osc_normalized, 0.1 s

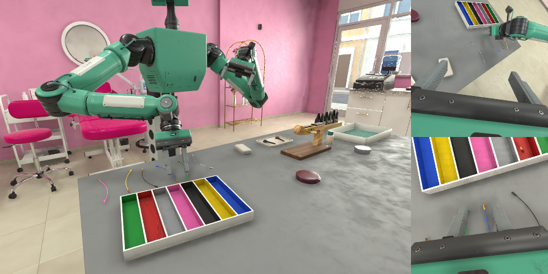R 578 -359 34, 51 -22 -83, -42 -91 -1, 42. L 462 36 283, 31 -76 -58, -79 -54 30, 110. Camera 1074 -680 313, -72 63 -29, 66 75 -2

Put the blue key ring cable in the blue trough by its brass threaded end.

[-0.002, 0.001, -0.006, 0.000, 0.000, 0.000, 0.24, 0.000, 0.000, 0.000, 0.000, 0.000, 0.000, -1.00]
